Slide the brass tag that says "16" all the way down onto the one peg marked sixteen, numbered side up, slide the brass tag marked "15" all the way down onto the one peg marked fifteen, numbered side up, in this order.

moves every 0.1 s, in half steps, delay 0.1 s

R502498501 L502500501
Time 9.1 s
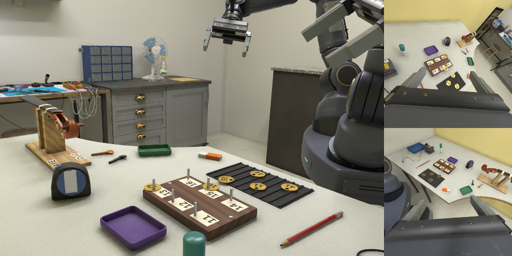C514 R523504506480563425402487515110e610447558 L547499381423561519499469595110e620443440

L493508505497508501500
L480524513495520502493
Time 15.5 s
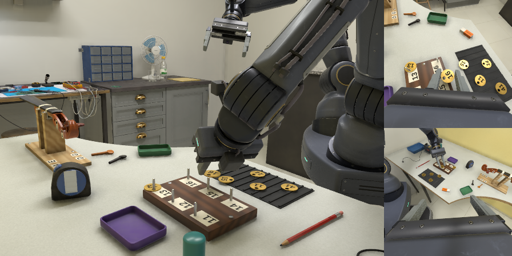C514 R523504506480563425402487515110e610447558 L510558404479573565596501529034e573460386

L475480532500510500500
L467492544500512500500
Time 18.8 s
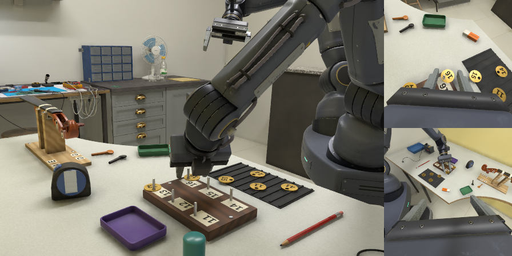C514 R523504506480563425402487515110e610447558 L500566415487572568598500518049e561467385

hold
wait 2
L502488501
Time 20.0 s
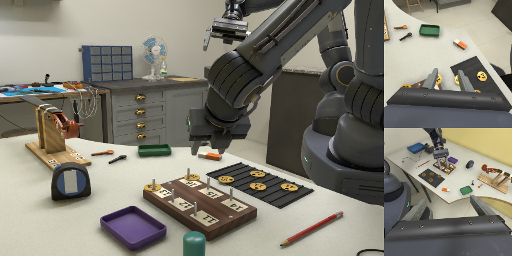C514 R523504506480563425402487515110e610447558 L510554418485573566598500521049e573457390

L549514513500496500500
L531516509
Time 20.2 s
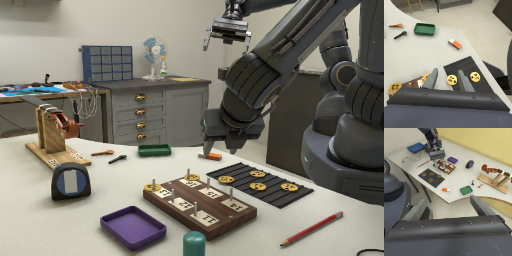C514 R523504506480563425402487515110e610447558 L516555420484573566597500523049e577455392

L515514505
L508510502498500499500
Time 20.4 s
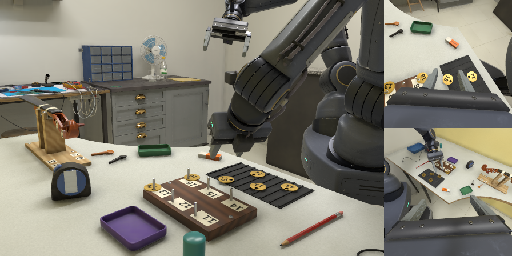C514 R523504506480563425402487515110e610447558 L519557421484573566597500524049e578454392

L504504500
hold
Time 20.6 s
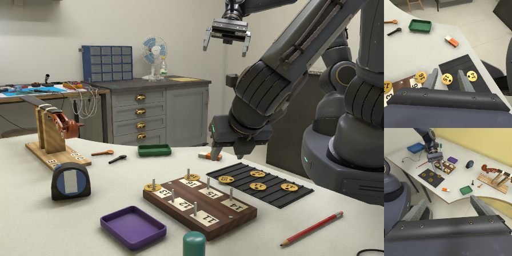C514 R523504506480563425402487515110e610447558 L519558421484574566597500524049e578454392

hold
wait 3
L502508501
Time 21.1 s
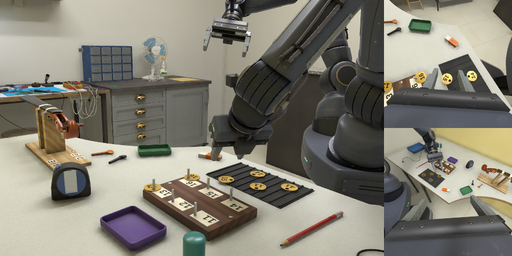C514 R523504506480563425402487515110e610447558 L519558421484574565597500524049e578454392

L502518501
L502528501
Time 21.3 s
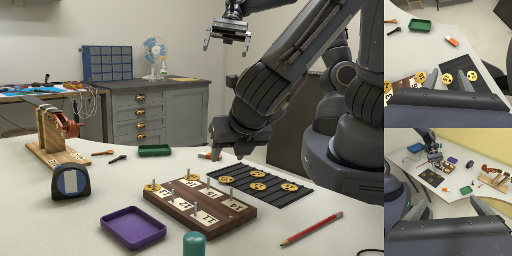C514 R523504506480563425402487515110e610447558 L519559421484574565597500524049e578455392

L502532501500500500494
L504532502
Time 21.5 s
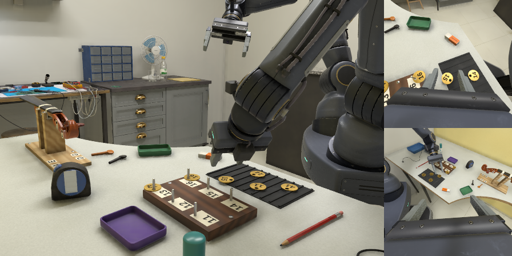C514 R523504506480563425402487515110e610447558 L519562421484574565597500524049e576456391

L504528502
L502522501
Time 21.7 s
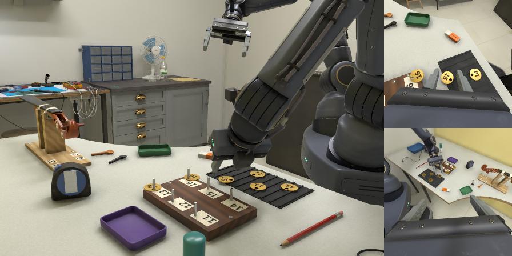C514 R523504506480563425402487515110e610447558 L519566421484574566597500524043e574458389

L502518501
L500512500
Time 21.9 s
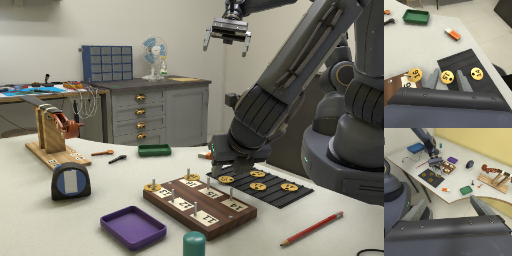C514 R523504506480563425402487515110e610447558 L519568421484574566597500524043e572459388

L502508501
hold
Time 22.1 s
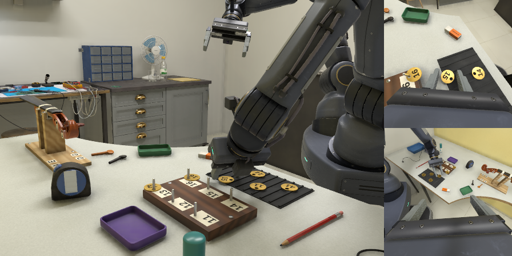C514 R523504506480563425402487515110e610447558 L519569421484574566597500524043e571460388

hold
hold
hold
L502498501500500500479
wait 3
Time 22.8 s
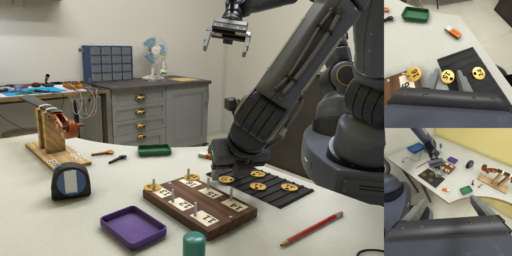C514 R523504506480563425402487515110e610447558 L519569421484574566597500524043e571460387

hold
hold
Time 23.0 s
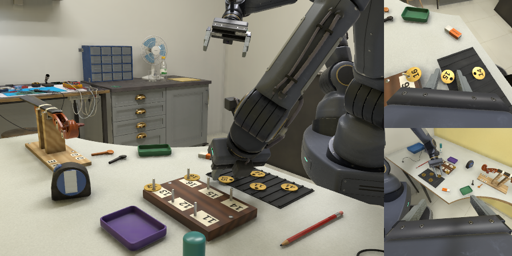C514 R523504506480563425402487515110e610447558 L519569421484574566597500524035e571460387

hold
hold
L503486499
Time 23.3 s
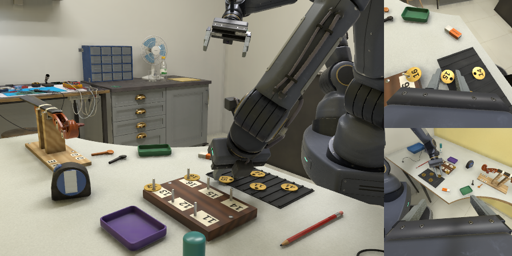C514 R523504506480563425402487515110e610447558 L519569421484574566597500524034e571460387

L503472499
L502454501
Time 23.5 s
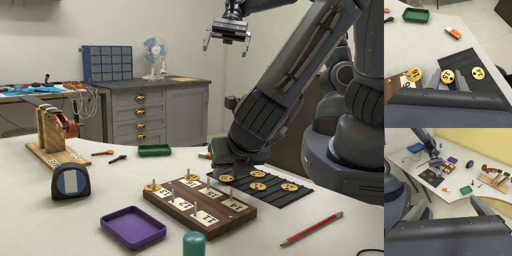C514 R523504506480563425402487515110e610447558 L519568421484574566597500524034e571460388

L499442497
L486436480502496501500
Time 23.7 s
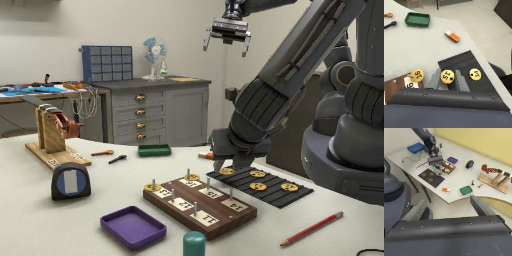C514 R523504506480563425402487515110e610447558 L519563421484574566597500524034e574458389

L469442458502490501500
L455464438500488500500
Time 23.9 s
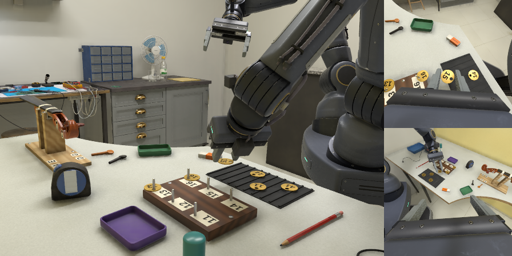C514 R523504506480563425402487515110e610447558 L517557418483574566597500526034e577455391

L450486431500488500500
L454506439500488500500
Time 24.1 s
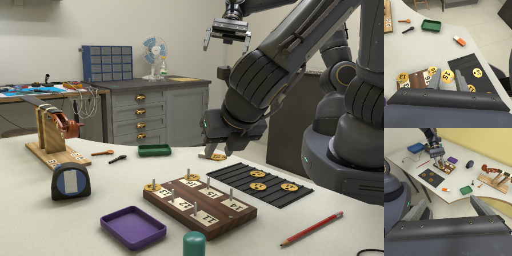C514 R523504506480563425402487515110e610447558 L512554411480574564596500530034e578455391

L464514451500490500500e478524476
L480518472499494502500
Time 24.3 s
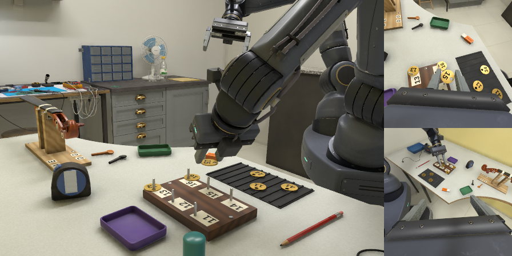C514 R523504506480563425402487515110e610447558 L507555405478574564594499534034e575457389

L489516486499496502500
L497510496
